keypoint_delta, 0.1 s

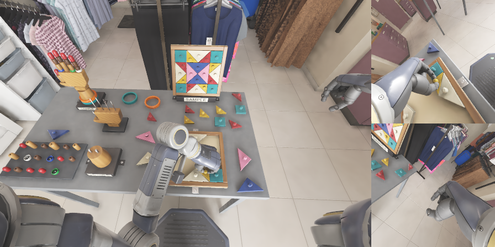R 473 396 361, 0 100 0, -14 0 99, 14, tips 15 26 125, 16 67 126, 6 44 74, -10 40 66, -21 40 59. L 73 582 197, -1 100 0, -99 0 12, 3, tips 16 -34 124, 16 -58 125, 6 -45 63, -10 -43 56, -22 -41 51. Base. Head 2 55. Camera 618, 0 82 57, 100 0 0

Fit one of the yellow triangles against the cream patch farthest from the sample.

R500500500500500496499500505t500500500i500499500m500500500r500500500l500500500 L500501500495500501504500500t500502500i500499500m500500500r500500500l500500500 B500500500
